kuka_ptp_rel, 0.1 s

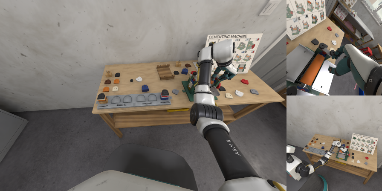R joints 59 3 63 -35 -103 61, 625 -353 160, 0 0 -100, 26 -97 0, 33, tips 15 21 125, 21 66 124, 6 72 125, -10 40 66, -22 39 59. Torso joints 288. Base. Camera 105 11 578, 59 13 -80, 19 -98 -2

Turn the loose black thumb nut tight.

PTP_REL {A1 1.73, A2 0.00, A3 -3.64, A4 0.17, A5 1.59, A6 1.06}
GRIP(34.2)
SET_index({index_x 0.5, index_y 1.1, index_z 0.3})
SET_base({forward 0.1, left 0.1, turn_left 0.06})
